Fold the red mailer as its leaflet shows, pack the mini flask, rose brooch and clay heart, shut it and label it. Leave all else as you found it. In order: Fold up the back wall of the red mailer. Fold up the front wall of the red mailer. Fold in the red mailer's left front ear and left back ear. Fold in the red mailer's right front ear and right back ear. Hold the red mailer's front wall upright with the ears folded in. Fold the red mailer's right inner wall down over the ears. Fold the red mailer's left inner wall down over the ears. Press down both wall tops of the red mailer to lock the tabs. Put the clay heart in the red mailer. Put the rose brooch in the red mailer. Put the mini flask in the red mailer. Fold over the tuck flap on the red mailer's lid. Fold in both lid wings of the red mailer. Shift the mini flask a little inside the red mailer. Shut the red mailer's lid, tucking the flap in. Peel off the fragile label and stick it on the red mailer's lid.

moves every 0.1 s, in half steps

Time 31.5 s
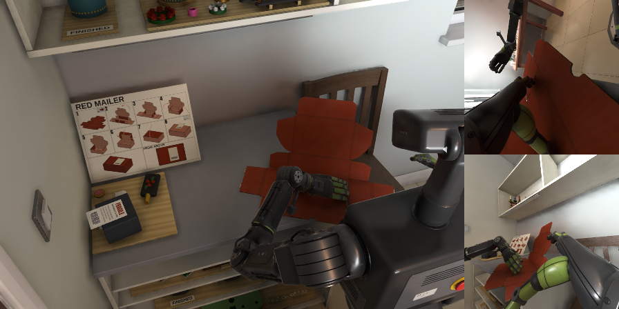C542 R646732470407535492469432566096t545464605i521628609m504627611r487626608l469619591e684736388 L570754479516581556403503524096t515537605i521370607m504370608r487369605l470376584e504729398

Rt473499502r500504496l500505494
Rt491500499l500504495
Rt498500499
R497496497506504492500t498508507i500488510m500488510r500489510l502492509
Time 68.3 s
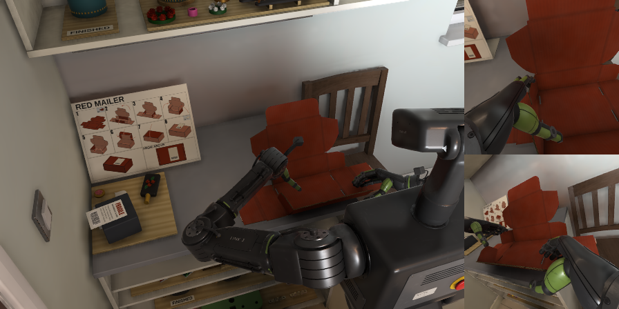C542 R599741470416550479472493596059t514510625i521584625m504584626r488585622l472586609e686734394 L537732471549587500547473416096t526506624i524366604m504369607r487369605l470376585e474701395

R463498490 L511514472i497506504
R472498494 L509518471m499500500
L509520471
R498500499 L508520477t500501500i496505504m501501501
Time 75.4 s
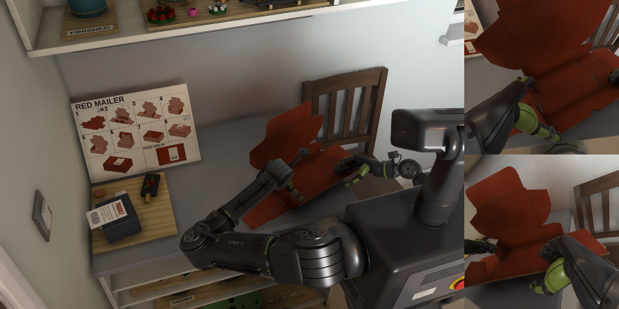C542 R586741488416550478470493595050t515510624i521576625m504575625r487576622l472579609e673738414 L539736465549587499547473416096t524505624i523369606m503368608r487369605l470376585e473703391

R493500481500494500500i500495500m500496500r500495500l500496500 L502490501490500493500i499500500
R494500480500492500500i500495500m500496500r500495500l500496500
R494500480500492500500i500495500m500495500r500495500l500496500
R493500481500494500500t501500500i500495500m500495500r500495500l500496500
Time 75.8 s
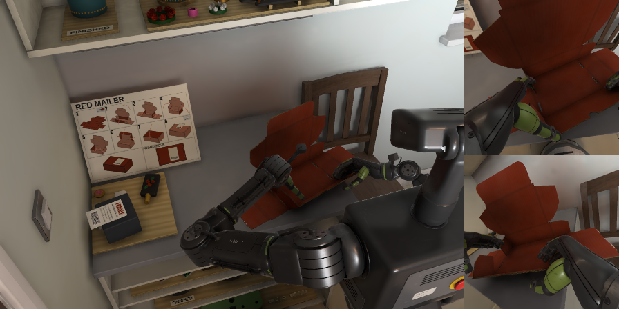C542 R584741484418550474465493594045t514510624i521570625m504570625r487570622l472574609e674738413 L540735465551586497547470417096t524505625i523369606m503368609r487369605l470376585e473702393

R493498481500494500500i500495500m500495500r500495500l500496500e494502495
R493498481500494500500i500495500m500495500r500495500l500495500
R491500481500494500500i500495500m500495500r500495500l500501500
R493502481500494500500i500495500m500495500r500495500
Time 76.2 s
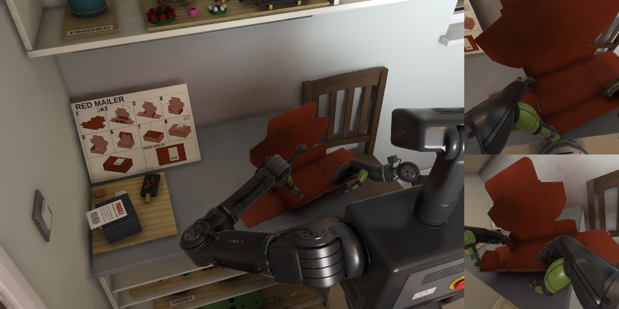C542 R583741480419550470461493592039t515510624i521563625m504564625r487564622l472572610e673738412 L540735465550586497547470417096t524505625i523369606m503368609r487369605l470376585e473702392

R496500489500496500500i500495500m500495500r500495500 L501498498
R500498496i500495500m500495500r500499500
Ri500495500m500495500r500501500
Ri500495500m500495500 Lm501501500
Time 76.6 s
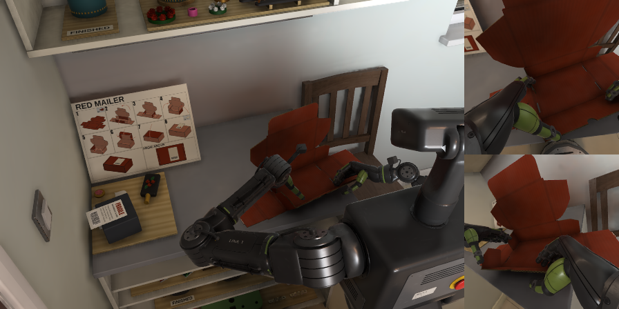C542 R582741479419550469460493591033t515510624i521558626m504558625r487562622l472574609e673738412 L540735465550586497547470417096t524505625i523369606m503368609r487369605l470376585e473702392

R507498490496504500500i500495500m500495500 L508498502i499499499
R512498484492508498500i500494500m500495500 L518498504
R515498481493510497500t500506500i500496500m500497500 L522498504
R516498479493512497500t500516499i500495498m500498499r500498499 L522498504i499500500
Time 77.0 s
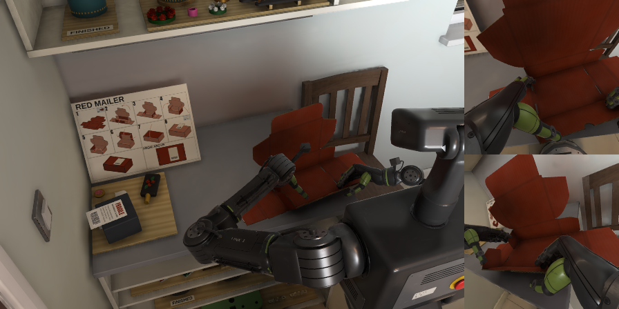C542 R585741476418550471466498594025t515512624i521552626m504553626r487563622l472574609e675738408 L543735467550586497547470417096t524505625i523368605m503368608r487369605l470376585e475703395

R515498481493512497500t501529495i499489495m500495497r500497499l500499500 L522500504
R515500483493510497500t503538489i498483492m500490495r501496499l501498500 L519500502
R509500489495506497500t503532488i498484492m501489495r501496499 L513498501
Rt503527490i499488495m501484493r501495498 Lm501500500
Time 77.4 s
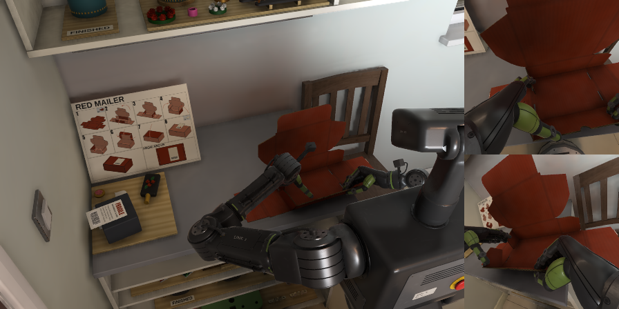C542 R588741473417550475472502596001t514531622i521542622m505552625r488560621l473572609e677738403 L547735467550586497547470417096t524505625i523368606m503369608r487369605l470376585e478704398

Rt505526490i498488494m502483492r500496499l500498500 Li499500500
R499504497t505527490i498487493m500483493
Rt506529488
R499506497498498499500t507530488m501484492l500498500
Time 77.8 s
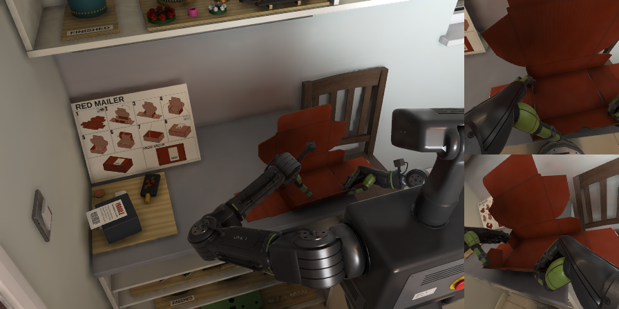C542 R587740474417550475472502596000t513529623i520539621m504549626r488557620l473570609e677738403 L547735467550586497547470417096t524505625i523368606m503369608r487369605l470376585e478704398

L500500500
hold
R499508497t507531487m501485491r500499500l500498500 L498500499
Li499500500m501499500
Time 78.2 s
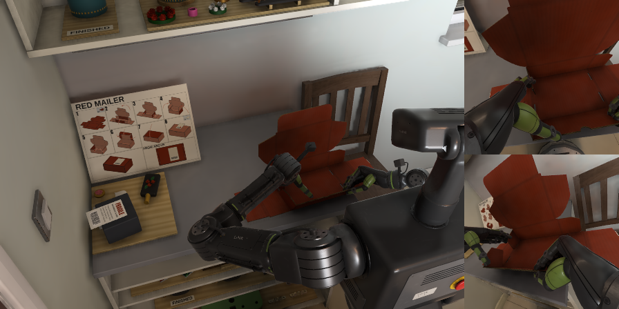C542 R588740474417550475472502596000t514529623i520540621m504549626r488557620l473568610e677738403 L546735467550586497547470417096t524505625i523368606m503369608r487369605l470376585e478704398

L500500500
Rm501484490r500498500l500498499
R498508499491500496500 L498500499m501500500
R498508504482500492500 L495502497
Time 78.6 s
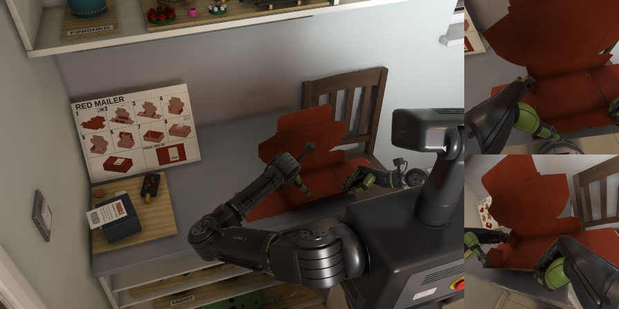C542 R587740474417550474472505596000t514530623i520540621m505549626r488556621l473566609e677738404 L546735467550586497547470417096t524505625i523369606m503368608r487369605l470376585e478704398

R497506507476498491500 L492502494
R496506509474498490500t508530487i498490494m501484490r500497499l500499500 L492504494
R496508509474498490500 L492504494m501501501
R496508509474500490500 L492502494
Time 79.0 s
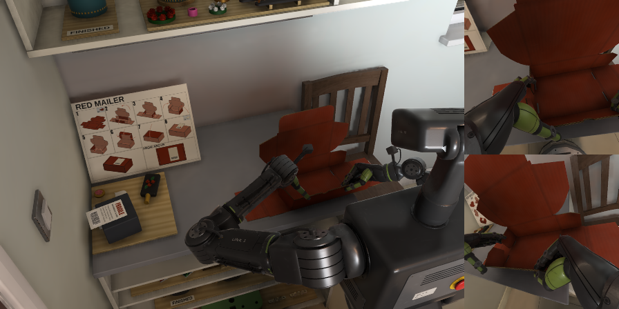C542 R586740476420549465473523593000t515530623i520540622m504549626r488555620l473565609e676737412 L544736466550586497547470417096t524505625i524369606m503367608r487369605l470376585e476704396

R497510507475500488500 L494502495
R497510507475498488500 Li498499499m501502501
R498512510472498489500
R498510510475500488500 Lm501503502
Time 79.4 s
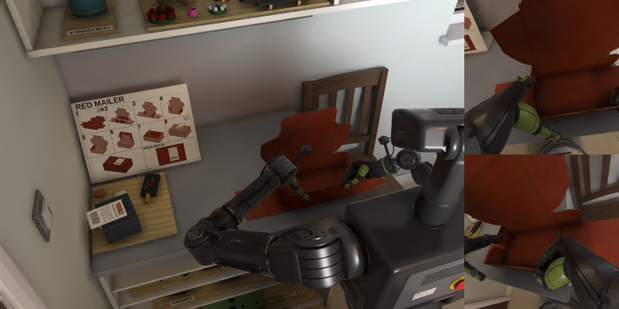C542 R586740478423546455474542587000t515529623i521540622m504548626r488554620l473565609e673735420 L543736466550586497547470417096t524505625i524369607m503367608r487369605l470376585e476704395

R497510505480500491500
Li499498499
R500508500 Li499498498
Li499497498m501503502
hold
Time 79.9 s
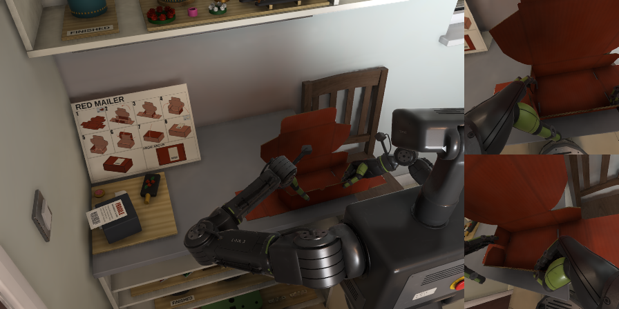C542 R585740479424546453476547585000t515528623i520539621m504548626r488554620l473565609e672734423 L544736465550586497547470417096t524505625i524369607m502367608r487369605l470376585e476704395

Ri498491495r500499500 L500502500504500502500
L501508498510500507500m501504502
L502514496516500509500
L503514495518502508500
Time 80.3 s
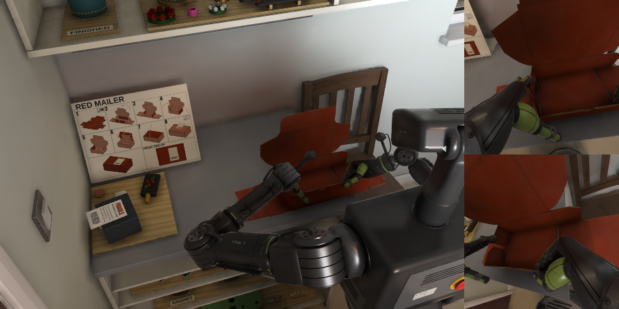C542 R585740479424546453476547585000t515528623i520539621m504548626r488554620l473565609e672734423 L543739465545589505548480414096t524505625i524368606m503368608r487369605l470376585e476705393

L501514494518502508500e494504484
L500514496517502510500i498499499e496506485
L502510496514502509500m501502501
Rt508532488m502484490r500498499 Lm501501501
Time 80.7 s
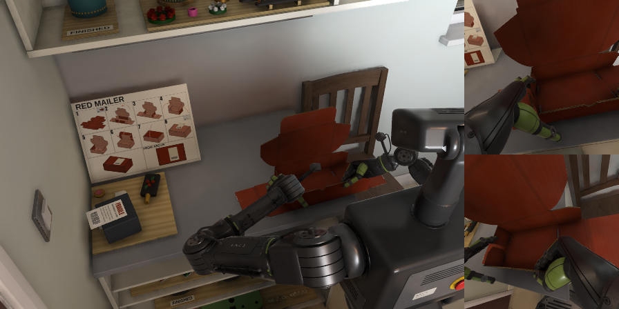C542 R585740479424546453476547585000t515528623i520539621m504548626r488554620l473565609e672734423 L543741465540591514547493412096t524505625i524368606m503369609r487369605l470376585e475707390

hold
Li498500500
hold
Lt489498499m501501500
Lt490488501
Lt492489501i498500500
